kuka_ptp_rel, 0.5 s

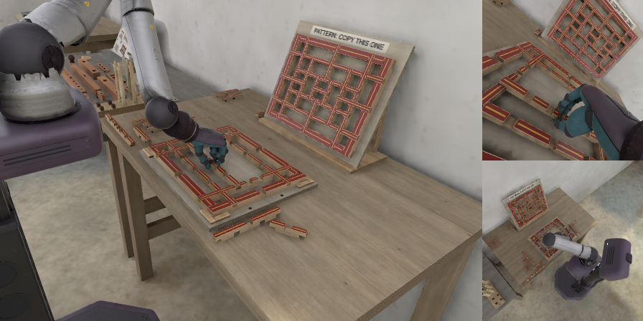R joints -36 70 -37 132 -12 -60 46, 442 -5 854, 15 1 -99, 99 -2 15, 9, tips 15 32 125, 23 56 126, 6 57 125, -10 43 56, -22 41 51. Torso joints 782. Base. Camera -10 -769 1377, 51 70 -50, 82 -57 3

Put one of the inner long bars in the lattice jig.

PTP_REL {A1 0.90, A2 -0.96, A3 -0.21, A4 -2.11, A5 -5.39, A6 4.69, A7 2.44}
GRIP(0.0)
